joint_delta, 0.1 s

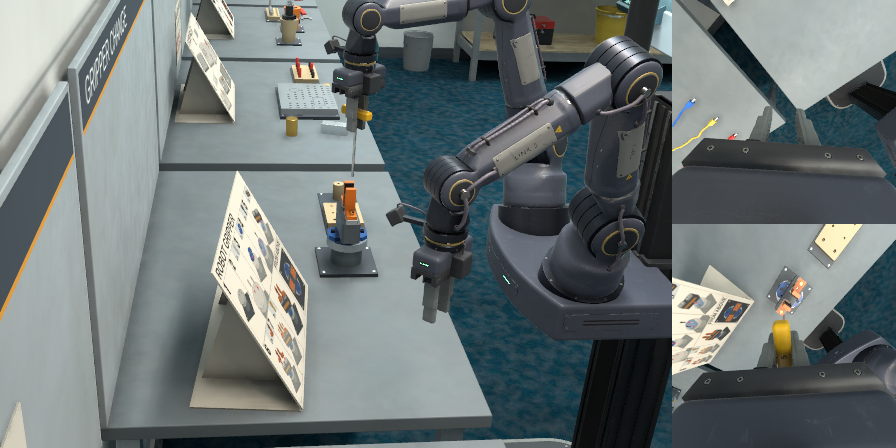R joints -43 29 -32 75 -5 84 64, 484 -120 344, 1 0 -100, -76 -65 -1, 17. L joints 7 14 -14 100 -17 60 -55, 410 382 205, 0 -1 -100, -68 -74 1, 32. Torso joints 579. Base. Camera 734 1535 921, -12 -89 -43, -99 11 5

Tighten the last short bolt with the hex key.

R543487556498469510253483 B500500500
